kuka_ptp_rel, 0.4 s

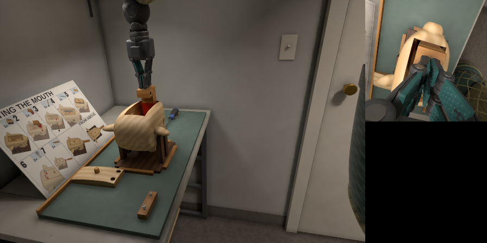R joints 137 22 4 101 -30 -40 93, 748 -356 1109, -1 0 -100, -99 -17 1, 3. Torso joints 814. Base. Camera 293 342 1329, 37 -83 -42, -92 -39 -4

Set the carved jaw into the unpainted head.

PTP_REL {A1 0.15, A2 -0.52, A3 -0.28, A4 0.20, A5 -0.08, A6 0.42, A7 0.42}
GRIP(0.0)
